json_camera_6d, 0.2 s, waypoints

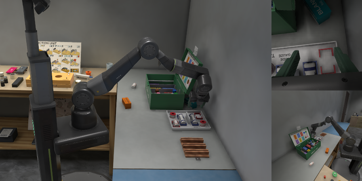R 369 93 1676, -5 58 81, 100 3 4, 70. Base. Camera 1642, 4 -91 -42
{"arm": {"position": [0.369, 0.093, 1.676], "rotation": [-0.005, -0.813, 0.582, 0.999, 0.026, 0.045], "gripper": 0.070}, "base": [0.000, 0.000, 0.000]}

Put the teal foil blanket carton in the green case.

{"arm": {"position": [0.373, 0.084, 1.698], "rotation": [0.007, -0.895, 0.447, 0.999, 0.029, 0.043], "gripper": 0.070}, "base": [0.000, 0.000, 0.000]}
